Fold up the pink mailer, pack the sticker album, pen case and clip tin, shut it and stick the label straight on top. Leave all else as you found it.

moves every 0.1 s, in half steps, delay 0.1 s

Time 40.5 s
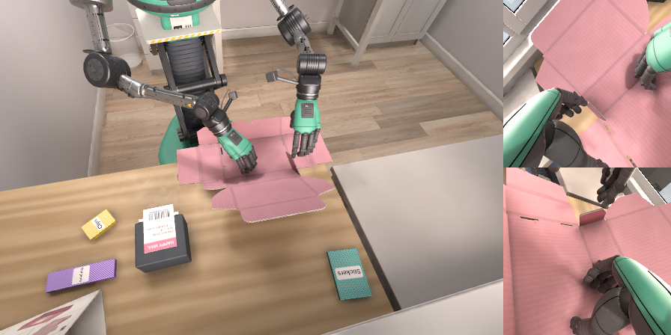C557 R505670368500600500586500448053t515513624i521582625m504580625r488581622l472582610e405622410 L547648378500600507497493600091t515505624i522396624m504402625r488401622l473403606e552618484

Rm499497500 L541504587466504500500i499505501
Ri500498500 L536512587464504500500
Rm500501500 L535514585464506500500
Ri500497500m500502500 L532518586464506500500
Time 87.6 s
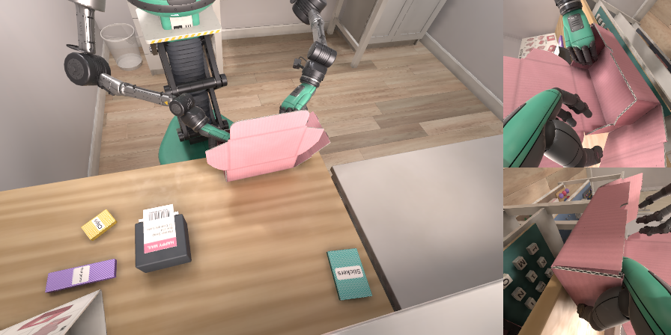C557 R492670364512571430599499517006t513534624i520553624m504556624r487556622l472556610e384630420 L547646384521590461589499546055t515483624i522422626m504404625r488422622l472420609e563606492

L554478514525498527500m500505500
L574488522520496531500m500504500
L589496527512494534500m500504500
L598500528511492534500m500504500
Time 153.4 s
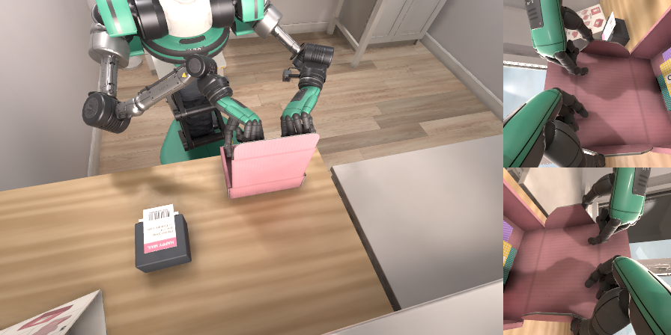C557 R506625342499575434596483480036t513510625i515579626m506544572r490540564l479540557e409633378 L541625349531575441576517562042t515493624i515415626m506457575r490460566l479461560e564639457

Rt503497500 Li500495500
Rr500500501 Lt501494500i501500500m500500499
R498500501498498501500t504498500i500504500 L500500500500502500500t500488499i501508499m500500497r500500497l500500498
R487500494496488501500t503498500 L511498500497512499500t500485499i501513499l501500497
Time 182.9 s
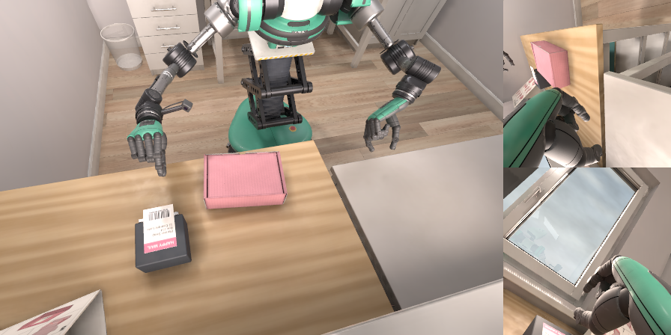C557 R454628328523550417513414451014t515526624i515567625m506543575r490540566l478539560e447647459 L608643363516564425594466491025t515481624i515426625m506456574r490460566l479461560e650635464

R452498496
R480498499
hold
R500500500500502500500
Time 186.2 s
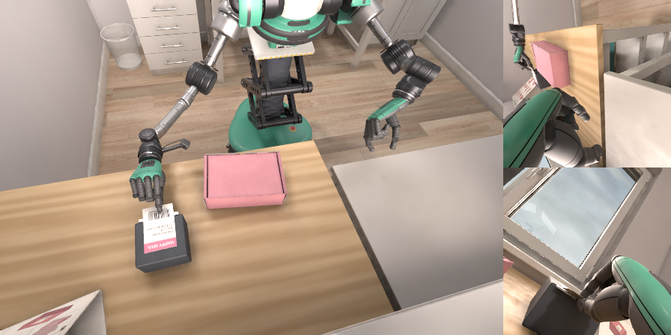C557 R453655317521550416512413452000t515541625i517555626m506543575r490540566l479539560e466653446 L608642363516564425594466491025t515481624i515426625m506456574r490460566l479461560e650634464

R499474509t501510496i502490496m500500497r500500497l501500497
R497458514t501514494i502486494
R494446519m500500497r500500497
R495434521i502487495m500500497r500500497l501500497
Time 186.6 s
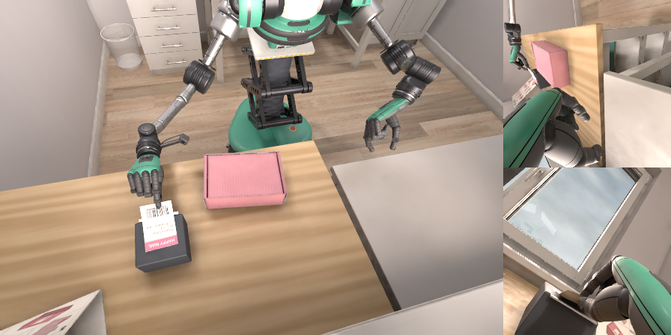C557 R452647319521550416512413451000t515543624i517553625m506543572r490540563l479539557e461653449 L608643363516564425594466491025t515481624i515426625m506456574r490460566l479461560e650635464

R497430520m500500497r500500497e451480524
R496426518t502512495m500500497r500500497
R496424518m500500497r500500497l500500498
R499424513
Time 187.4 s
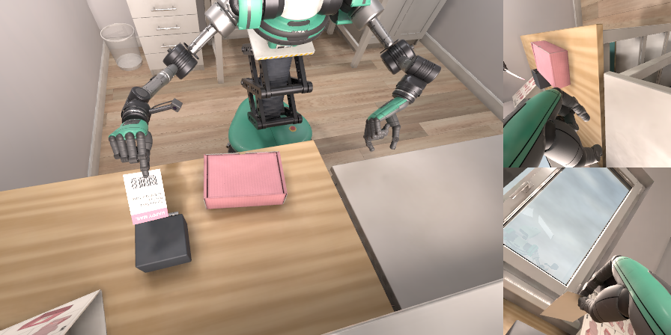C557 R452623324521550416512414451000t515543624i518553625m506543565r491541557l479540552e447643455 L608642363516564425594466491025t515481624i515426625m506456574r490460566l479461560e650635464

Rt502513495m500501498r499501499l500501499
R498498501
hold
B500501497
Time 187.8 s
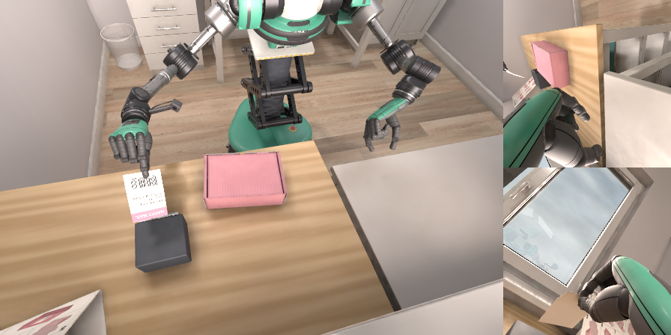C557 R451623324521550416512413451000t516543624i518553625m506544563r490541557l479541551e447643455 L608642363516564425594466491025t515481624i515426625m506456574r490460566l479461560e650635464

Rt503512495m500501500r500502499l500501499 B502502489
B504504476
B507507463
B509509452
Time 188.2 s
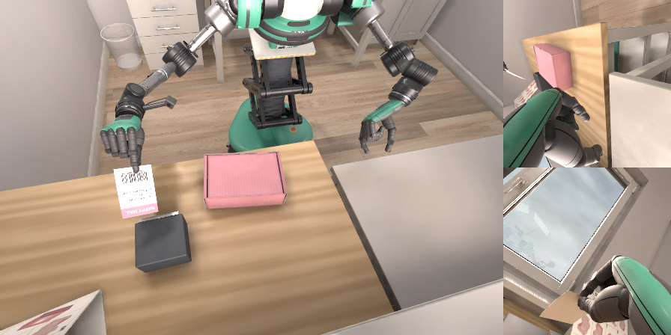C557 R440623329515550415508413451000t516543624i518553625m506545563r490543556l478542551e445643460 L599642358511564424593466485025t515481624i515426625m506456574r490460566l479461560e647635457

B511511443
B512512434
B514513428
B515513423
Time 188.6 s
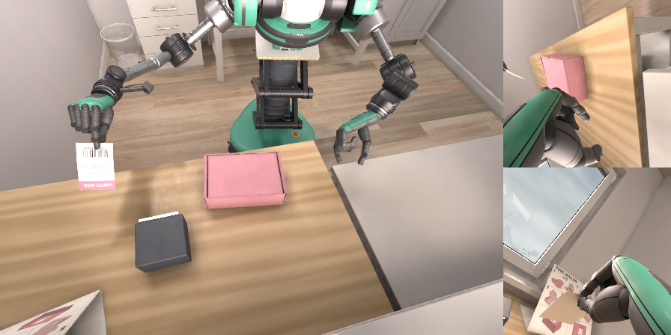C557 R411623349499550413499413450000t516543624i518553625m506545563r490543556l478542551e440643477 L573642348497564423589466468025t515481624i515426625m506456574r490460566l479461560e639635435

B515514422
B514514422
B514514424
B513513429
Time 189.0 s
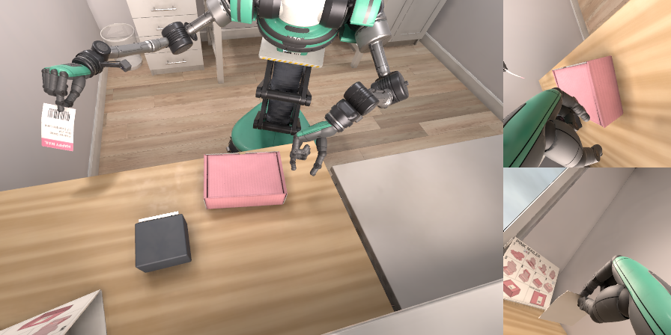C557 R381623380479550416488413452000t516543624i518553625m506545563r490543556l478542551e439643497 L538642341479564426579466449025t515481624i515426625m506456574r490460566l479461560e622635412

B512511436
B510509444
Rt504513496 B509508454
B506507466
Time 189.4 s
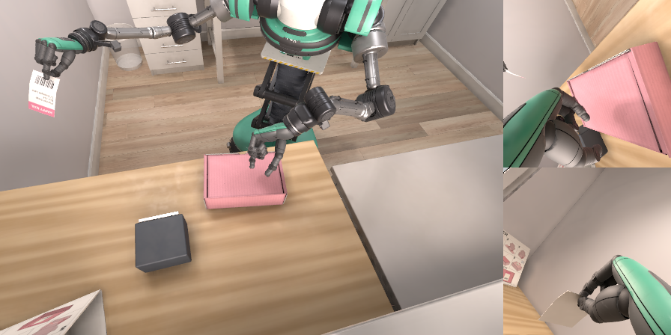C557 R364623406465550421480413454000t516543624i518553625m506545563r490543556l478542551e440643513 L512643342467564430569466436025t515481624i515426625m506456574r490460566l479461560e607635397

B504504479
B501502491
hold
hold
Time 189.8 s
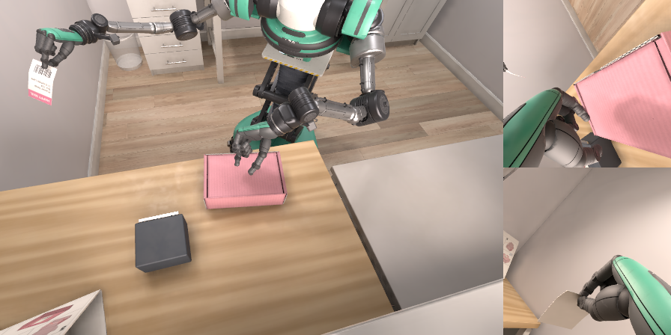C557 R361623413462550422478413455000t516543624i518553625m506545563r490543556l478542551e441643516 L506643343464564432567466434025t515481624i515426625m506456574r490460566l479461560e604635394

hold
hold
R532502495498494494500 L499496498505492502500
R568502488493488488500 L497492497510482505500
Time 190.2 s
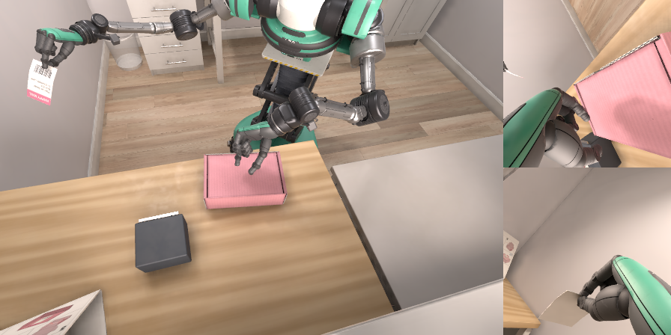C557 R363623412464550421477414455000t516543624i518553625m506545563r490543556l478542551e442643517 L507642343465565432568468434025t515481624i515426625m506456574r490460566l479461560e603635395

R589500480490486484500 L494488496513474506500
R597502475492484484500 L493488494515470507500
R599502468493482486500e505498532 L495488493517468506500
R598502464493482486500 L495488493517468506500
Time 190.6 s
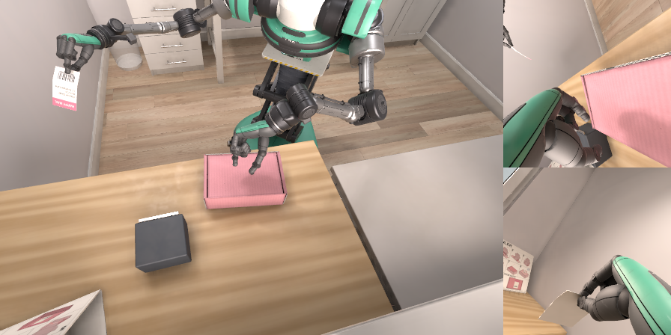C557 R384623407479548415472414458000t516543624i518553625m506545563r490543556l478542551e444644525 L506640342476571434582478447025t515481624i515426625m506456574r490460566l479461560e601634394

R596500460493484488500 L493488494515468507500
R595498457493484488500 L493488494516468509500
R595496452492484490500e474446510 L495486493518468508500
R594494448493484492500e461410504 L495486491517468506500
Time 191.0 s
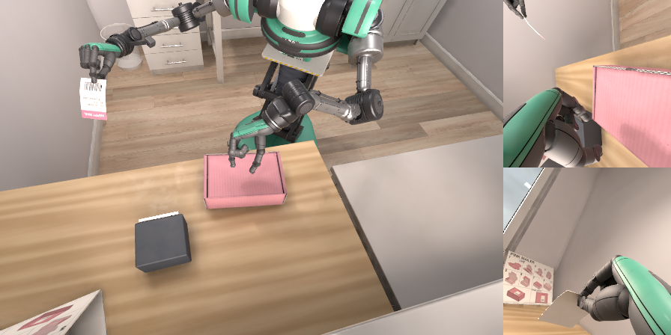C557 R404623398493545411470414459000t516543624i518553625m506545563r490543556l478542551e441637529 L505638340488578439593488466025t515481624i515426625m506456574r490460566l479461560e597633394

R588498450495486493500e466422489 L495486491515468507500
R586498451496488495500e481464473 L495488493515468507500
R587502447499488496500 L495490493518468508500
R586498445497488499500t505512495i501486494 L495486491518468508500
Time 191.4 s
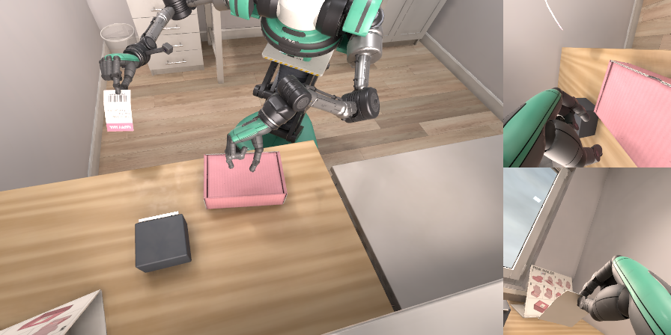C557 R424623386503542409470414459000t516543624i518553625m506545563r490543556l478542551e435627524 L504636339497585448599496488025t515481624i515426625m506456574r490460566l479461560e593631394

R588500444498490501500 L495488491515470507500
R589500446498490501500 L497488491515470507500
R589500446499490503500 L497488491517468506500
R591504445500490504500 L495488491517468506500
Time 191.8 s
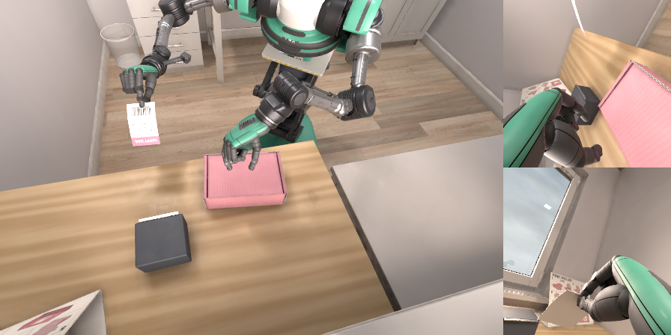C557 R443623375510541409474413458000t517543624i518553625m506545563r490543556l478542551e435629512 L503634337503591459599501511025t515481624i515426625m506456574r490460566l479461560e589629394

R591504447500490506500 L495488491515468507500
R593506451503492508500 L497486492516468509500
R595508457502494510500 L497486492518468508500
R596510460502494512500 L497488491517468506500
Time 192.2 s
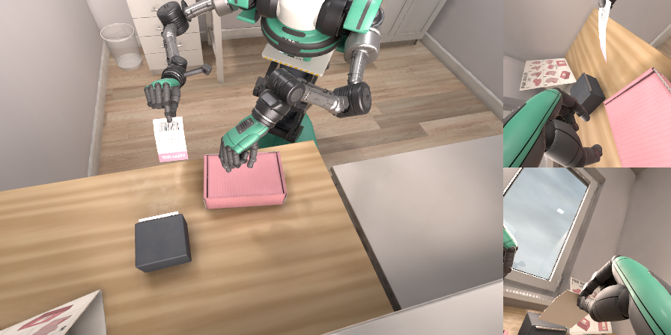C557 R463624364512542410482412456000t517543624i518553625m506545563r490543556l478542551e436630499 L503632336506596472594504534025t515481624i515426625m506456574r490460566l479461560e585626394

R598514464503494514500 L497488491515468507500
R599516468504494516500 L495488491515468507500
R602520475506496517500 L497488491517468506500
R600522482506496517500 L497488492518470508500
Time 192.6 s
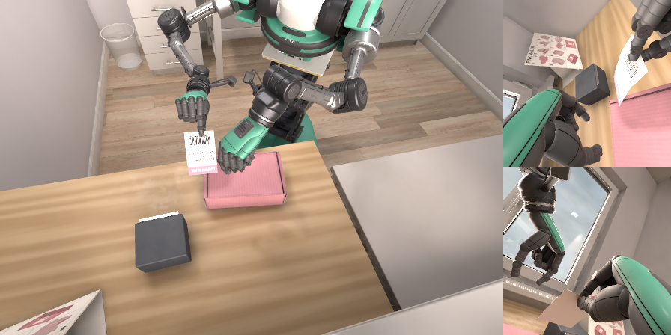C557 R484628357511546412494412453000t517543624i518553625m506545563r490543556l478542551e440630486 L502629334506599486583502556025t515481624i515426625m506456574r490460566l479461560e580622394

R593522491504498518500 L499488492515468507500
R580520496504498516500 L497488492515468507500
R546512498503498509500 L497490492515474505500
R517504500 L498492494512480504500
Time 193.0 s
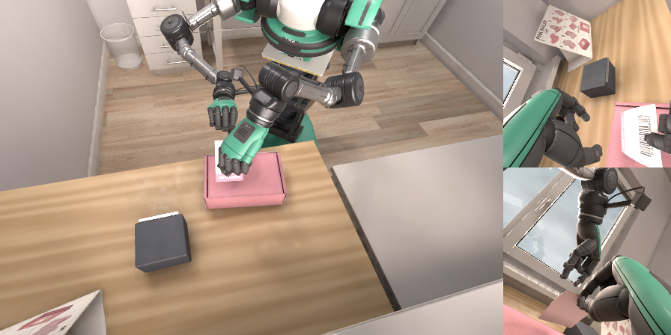C557 R500632356507550414504413450000t517543624i518553625m506545563r490543556l478542551e443630478 L501627333503600499569499573025t515481624i515426625m506456574r490460566l479461560e576617395

L499496498505488502500
R498498501500500500500
hold
L500498500500500500500
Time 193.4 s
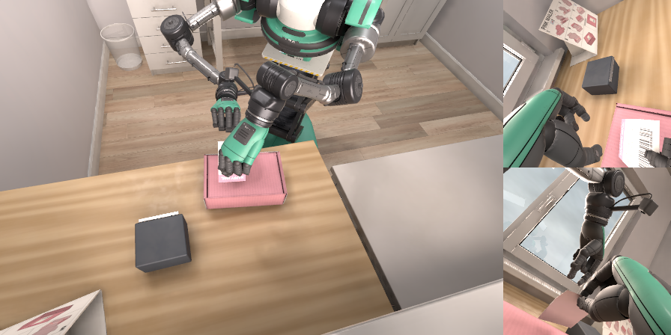C557 R500632356507550414504414450000t517543624i518553625m506545563r490543556l478542551e443630478 L501627333502600502565497576025t515481624i515426625m506456574r490460566l479461560e576617395

hold
hold
hold
hold
R513506489499506492500
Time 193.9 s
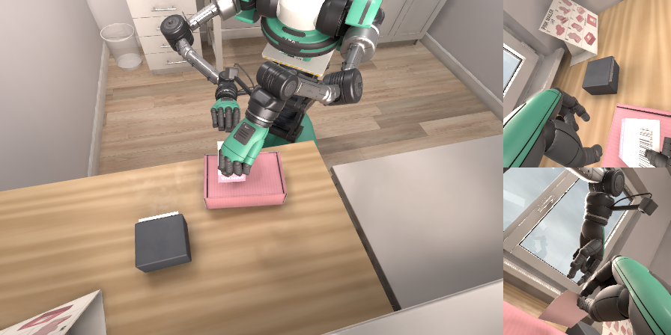C557 R500632356507550414504414450000t517543624i518553625m506545563r490543556l478542551e443630478 L501627332502600502565497576025t515481624i515426625m506456574r490460566l479461560e575616395

R524516478501512485500
R521528482499512485500
R512534493497508491500
R505538509496504495500
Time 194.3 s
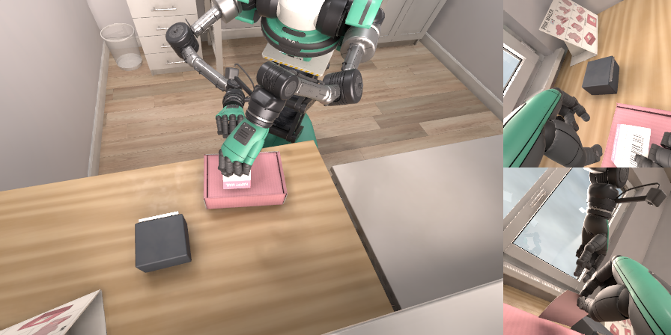C557 R504638352506549413492413451000t517543624i518553625m506545563r490543556l478542551e449636473 L501627332502600502565497576025t515481624i515426625m506456574r490460566l479461560e575616395

R499538520496502500500 L501504502
R498538522496500500500 L504530511
R499540520494500500500 L506558521
R500542517494500500500 L508582529
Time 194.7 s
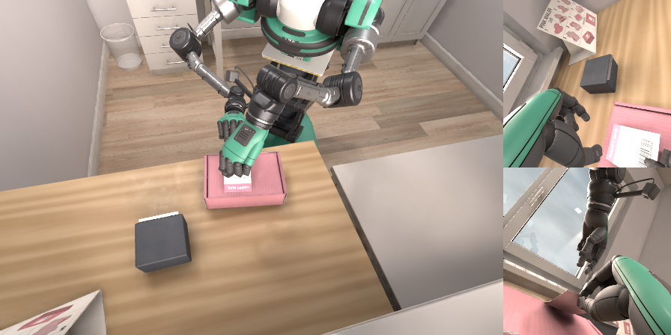C557 R504646356505546411491412454000t517543624i518553625m506545563r490543556l478542551e450642478 L502633335502600502565497576025t515481624i515426625m506456574r490460566l479461560e578622396

R500540513494500500500 L507588531
R500526506496500500500 L505580526
L502562518
L502548512
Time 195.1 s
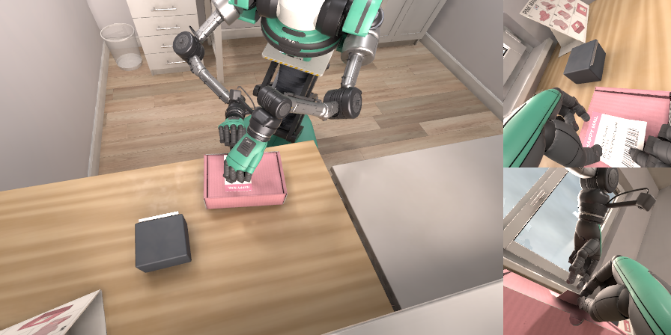C557 R504651358505543410491410457000t517543624i518553625m506545563r490543556l478542551e451646480 L503650340502600502565497576025t515481624i515426625m506456574r490460566l479461560e583635398

L501536508e512518504
L500520504e508508499
hold
hold
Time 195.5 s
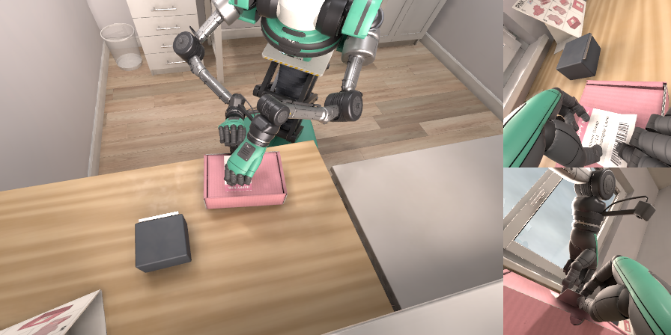C557 R504651358505543410491410457000t517542624i518553625m506545563r490543556l478542551e451646480 L503654341501600501565498576025t515481624i515426625m506456574r490460566l479461560e585638399

L500504500502498499500
hold
hold
L500500500500500500500
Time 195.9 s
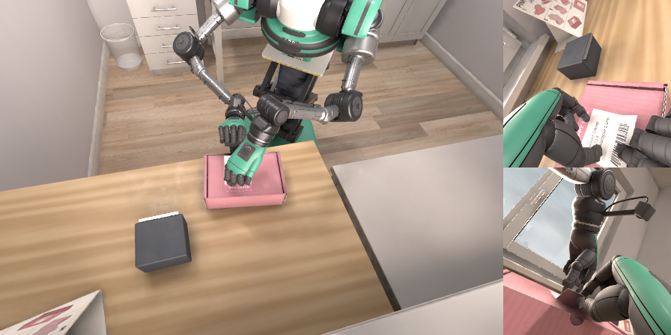C557 R504651358505543410491410457000t517542624i518553625m506545563r490543556l478542551e451646480 L503654341501600502564498577024t515481624i515426625m506456574r490460566l479461560e585638399

hold
Li500498501
hold
L500500500500500500500
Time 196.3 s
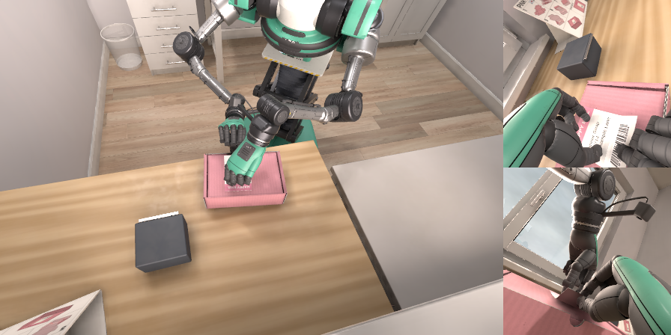C557 R504651358505543410491410457000t517543624i518553625m506545563r490543556l478542551e451646480 L502654341501600502564498577025t515481624i515426626m506456574r490460566l479461560e585638399

L500500500i499499500
hold
Rt504512495i501487494
Rt504511495i501488495
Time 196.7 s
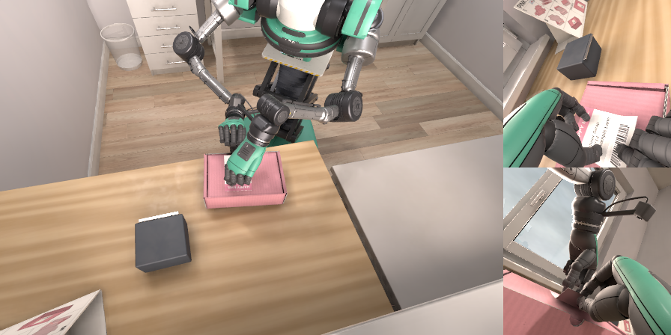C557 R504651358505543410491410457000t517543624i518553625m506545563r490543556l478542551e451646480 L502654341501600501564498577025t515481624i515425626m506456574r490460566l479461560e585638399

R500498500t502505498i500495498 L500502500503500497500t500502500i499497500
R499494498t500498500i501502501 L500506500506500493500
R499492498t500497500i500503501 L500508500508500493500i499497499
R499492498t500497500i500504501 L500508500508500493500
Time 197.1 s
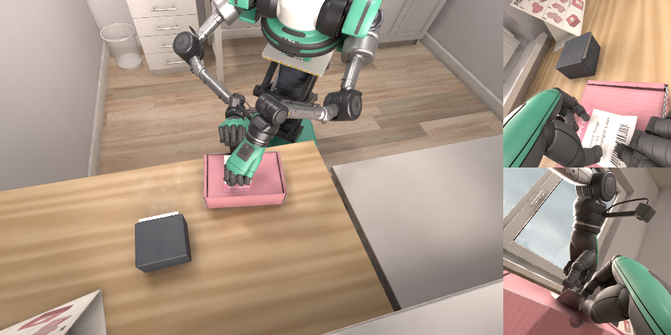C557 R504650358505543410491410457000t517540624i518554626m506545563r490543556l478542551e451645479 L502654341503600504564495577027t515482624i515424625m506456574r490460566l479461560e583636398

R499494498t500498500i500504500 L500508500503500497500
Rt500498500i500504500 L503508501498500501500
R500498511t499494500i499505500m500499505r500499502l500499501 L503508501495500504500i500498501
R497498527t498494500i498504500m500499506r500498506l501498505 L503506501495500504500
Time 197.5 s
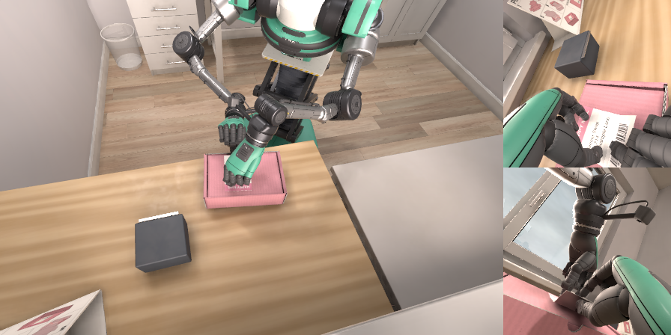C557 R503650358505543410491410457003t517534625i518559626m506545564r490543556l478542551e451645480 L502654341503600503564496577027t515482624i515424624m506456574r490460566l479461560e584637398

R497496539t498496499m500500506r500498504l500498504 L503506501493500505500
R496494548t499500499m500501504r500499507l501498506 L503506501493500505500i500495501
R487486556i499500500m500500502r500499505 L503506501495500504500
R472472563t499503499m500500502r500499505l501499504
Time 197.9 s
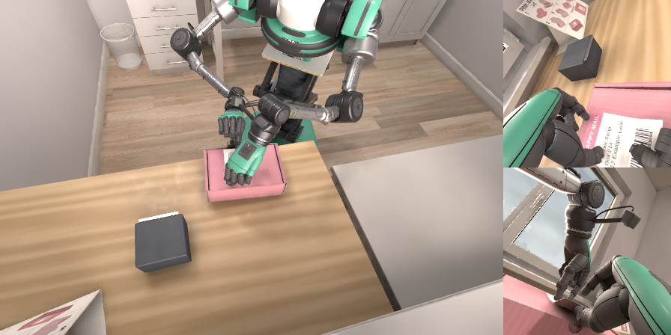C557 R502649367505543410491410457010t515528625i516561626m506545570r490541564l479539557e446644487 L503654341499600499564502576030t517484624i515422626m506456574r490460566l479461560e586639399

R462462565t499505499m500500502r500500502 Li499500500m501500500
R459460562t499507499r500500501 Lt496497500i499502500
R468468546t499509498m500500502 L501500497i500502500
Rt499507499 L501486497
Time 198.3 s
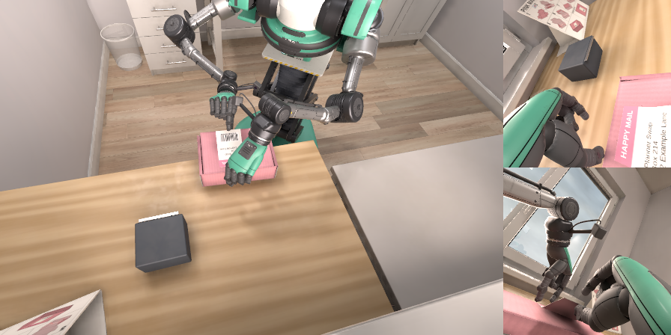C557 R494641380505543410491410457006t515532624i515561626m506545572r490540566l479539559e439638499 L503654341499600499564501577028t515482624i514423626m507456574r490460566l479461560e586639399

R497498503t499504499 L499472513
Rm500499501 L498474535497500503500t501501500i500501500
L496486548
Rt499500500 L496502548498500501500
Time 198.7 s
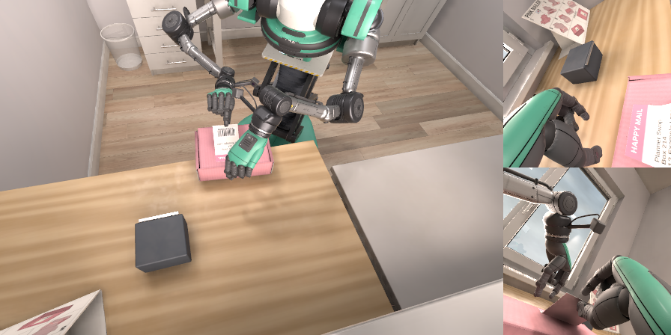C557 R494641380505543410491410457002t515536623i515561626m507544574r490540566l479539559e439638500 L502650347497600497564504577027t515482624i515424626m507456574r490460566l479461560e587641399

Rt499499501 L497516533498500501500
L499524513
Rt500498501 L501522502
L500516500
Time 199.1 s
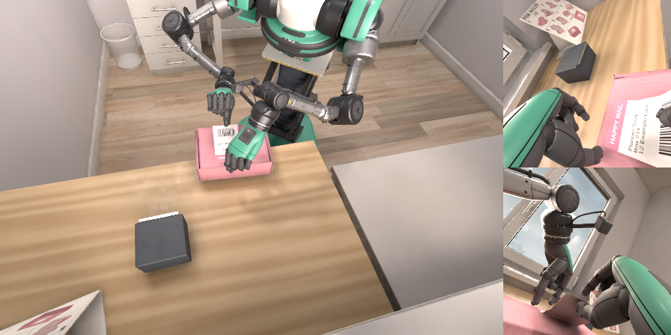C557 R494641380505543410491410457003t514535624i515561626m507544574r490540566l479539559e439638500 L502653351497600496564505576028t515483624i515424626m507456574r490460566l479461560e589644401

L500514500
Rt500499500
Rt500499500
Rt500499500
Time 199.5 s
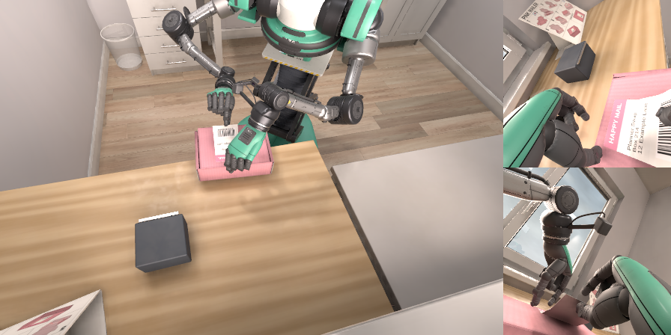C557 R494641380505543410491410457004t514533625i515561626m507544574r490540566l479539559e439638500 L502653351497600497564504576027t515482624i515424626m507456574r490460566l479461560e588644401

Rt500499500
hold
hold
R499500496t501499500
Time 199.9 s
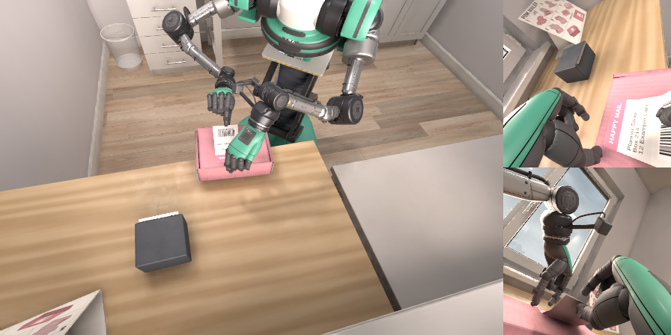C557 R494641380505543410491410457005t514532625i515561626m507544574r490540566l479539559e439638500 L502653351497600497564504576027t515482624i515424626m507456574r490460566l479461560e588644401

hold
Lt501501501
hold
Rt501501500
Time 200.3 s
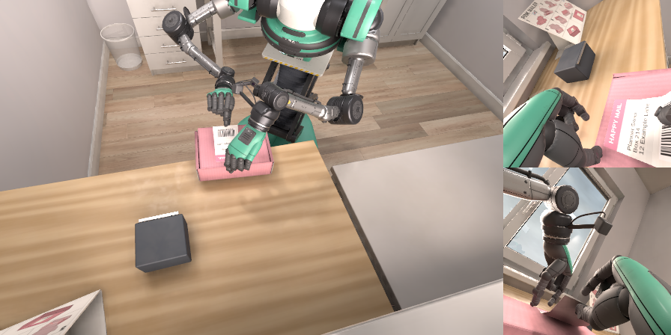C557 R494641380505543410491410457006t515532625i515561626m507544574r490540566l479539559e439638500 L502653351497600497564504576027t515482624i515424626m507456574r490460566l479461560e588644401

Rt501501499 L501514497
R499506498 L502514495
R501514497 L502512493
R501516497 L502512489t501501500
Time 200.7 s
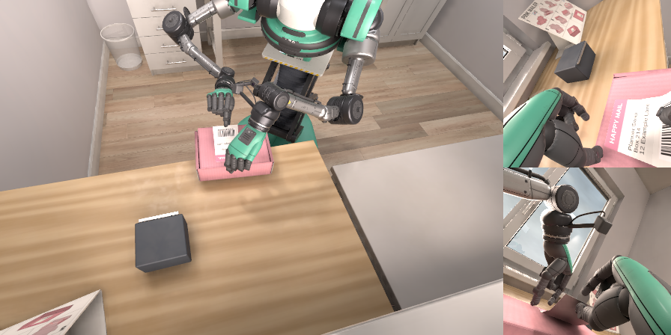C557 R494642380505543410491410457005t515533624i515561626m507544574r490540566l479539559e439638500 L502653351497600497564504576028t516483625i515424626m507456574r490460566l479461560e588644401

R500514496 L503512486
R502512493t501500501 L505512485t499499500
R504510492t500500501 L505512485t497497500
Lt496496500
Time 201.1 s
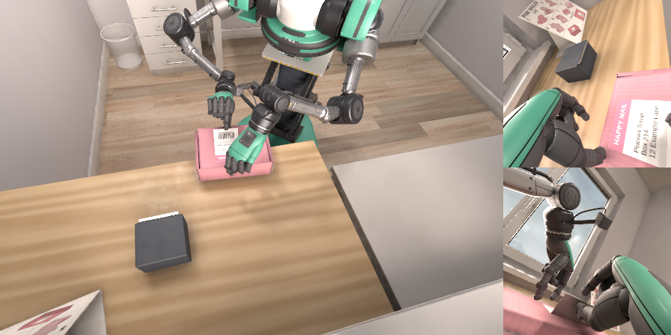C557 R494645379505543410491410457004t515534624i515561626m507544574r490540566l479539559e440640499 L502653349497600497564504576031t519486625i515424626m507456574r490460566l479461560e588643401

L502510493t495496500
R499502498 Lt494495499
Lt494495499
Lt495495499
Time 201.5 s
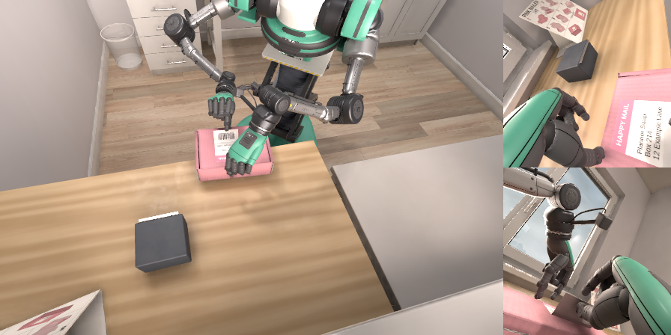C557 R494645379505543410491410457003t515534624i515561626m507544574r490540566l479539559e440640499 L502653349497600497564504577028t516483624i515424626m507456574r490460566l479461560e588643401

Rt501498501
R499502498
Rt501497501
hold
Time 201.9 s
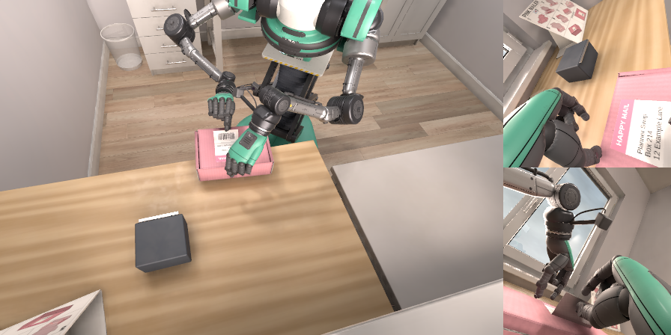C557 R494645379505543410491410457003t515534625i515561626m507544574r490540566l479539559e440640499 L502653348497600497564504577026t514482624i515424626m507456574r490460566l479461560e588643401

Rt500496500
hold
Lt500499500
Rt500499500 L502494499497502499500t500506501i500494500
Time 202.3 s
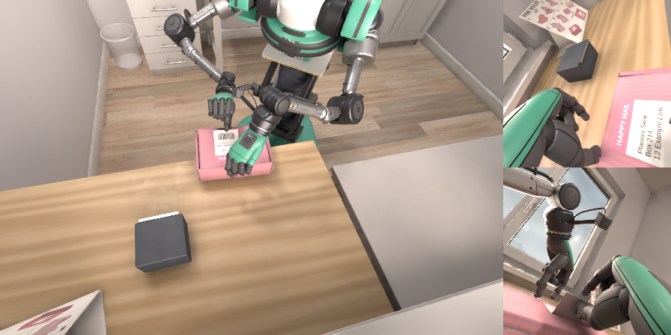C557 R494645379505543410491410457007t515531625i515561626m507544574r490540566l479539559e440640499 L502653348497600497564504577026t513481624i515424626m507456574r490460566l479461560e588643401

Rt500501500 L505474502493504498500t500513501i500489500
Rt500502500 L510466509486510497500t501519500i500484500
L515476518478518493500t502520500i500482500
L519492523473522491500t502516499i500485499
